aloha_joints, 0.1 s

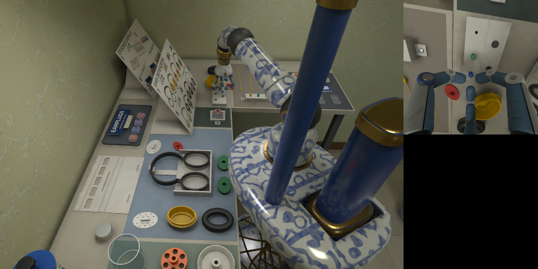R joints -3 72 -30 56 33 60 -64, 664 -108 41, 0 -1 -100, 78 62 -1, 20, tips 0 -18 132, 15 9 133, -15 9 132. Torso joints 593. Base. Camera -355 527 843, 65 -33 -69, -45 -89 0
[-0.059, 1.249, -0.524, 0.980, 0.575, 1.042, -1.109, 0.14, 0.000, -0.018, 0.132, 0.015, 0.009, 0.133, -0.015, 0.009, 0.132, 0.593, 0.000, 0.000, 0.000]

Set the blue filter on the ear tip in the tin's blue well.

[-0.062, 1.265, -0.529, 0.979, 0.588, 1.030, -1.113, 0.14, 0.000, -0.018, 0.133, 0.016, 0.009, 0.132, -0.016, 0.009, 0.132, 0.593, 0.000, 0.000, 0.000]
